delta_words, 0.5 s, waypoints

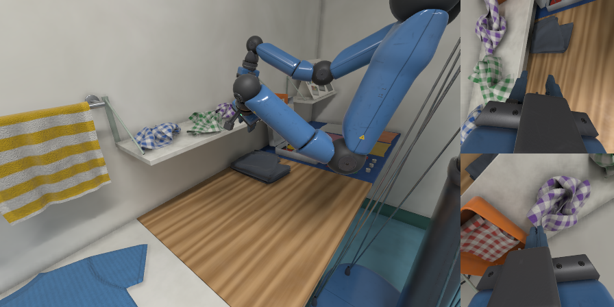R 53 174 1098, -26 96 11, -90 -20 -40, 3. L 46 230 775, 3 67 74, 60 59 -55, 40. Base. Camera 1408, -3 41 91, 100 6 0

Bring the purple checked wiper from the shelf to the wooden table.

R right 36 up 42 near 34 tipnear 3 cw 16 tipleft 16 open 3 L right 0 B500500500
